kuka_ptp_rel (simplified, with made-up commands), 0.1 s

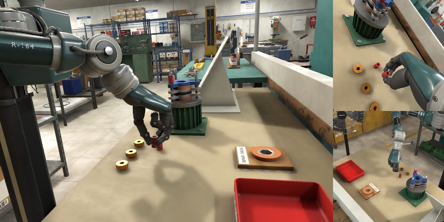R joints 94 89 -108 131 67 -45 24, 416 -253 48, -1 0 -100, 90 43 -1, 8, tips 15 36 124, 24 60 125, 6 57 124, -10 43 56, -22 42 51. Torso joints 610. Base. Camera 484 -772 264, -6 96 -28, 100 5 -7

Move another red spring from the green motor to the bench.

PTP_REL {A1 -0.12, A2 -0.11, A3 -0.09, A4 -0.05, A5 -0.25, A6 0.14, A7 0.19}
GRIP(0.0)
